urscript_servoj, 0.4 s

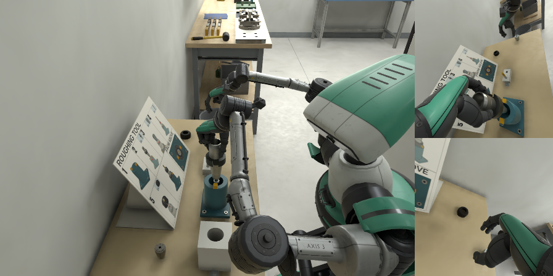R joints 98 98 -71 104 -106 72 -147, 481 -536 984, 1 -1 -100, 91 -42 1, 52, tips 15 14 124, 24 80 126, 6 81 125, -10 40 67, -22 39 60. L joints 113 18 -68 99 84 -83 33, 455 -100 1094, 0 0 -100, -65 76 0, 32, tips 16 -22 124, 25 -68 126, 7 -69 126, -10 -43 56, -22 -42 50. Torso joints 179. Base. Camera 403 663 1652, 8 -83 -56, -100 -9 -2
servoj([1.7026, 1.7069, -1.2467, 1.8224, -1.8483, 1.2503, -2.5645]) # right
rq_move(117) # right
set_thumb([0.015, 0.014, 0.124]) # right
set_index([0.024, 0.080, 0.126]) # right
set_middle([0.006, 0.081, 0.125]) # right
set_ring([-0.010, 0.040, 0.067]) # right
set_little([-0.022, 0.039, 0.060]) # right
servoj([1.9646, 0.3123, -1.1808, 1.7244, 1.4634, -1.4420, 0.5824]) # left
rq_move(171) # left
set_thumb([0.016, -0.022, 0.124]) # left
set_index([0.025, -0.068, 0.126]) # left
set_middle([0.007, -0.069, 0.126]) # left
set_ring([-0.010, -0.043, 0.056]) # left
set_little([-0.022, -0.042, 0.050]) # left
set_torso([0.179])
set_base([0.000, 0.000, 0.0000])

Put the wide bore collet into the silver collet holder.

servoj([1.6186, 1.7867, -1.3191, 1.6987, -1.8207, 1.0679, -2.6473]) # right
rq_move(119) # right
set_middle([0.006, 0.080, 0.125]) # right
set_ring([-0.010, 0.040, 0.066]) # right
set_little([-0.021, 0.039, 0.060]) # right
servoj([1.9695, 0.3104, -1.1766, 1.7203, 1.4672, -1.4468, 0.5822]) # left
rq_move(211) # left
set_thumb([0.019, -0.058, 0.110]) # left
set_index([0.021, -0.048, 0.119]) # left
set_middle([0.006, -0.049, 0.117]) # left
set_ring([-0.010, -0.044, 0.056]) # left
set_base([0.000, 0.000, 0.0004])
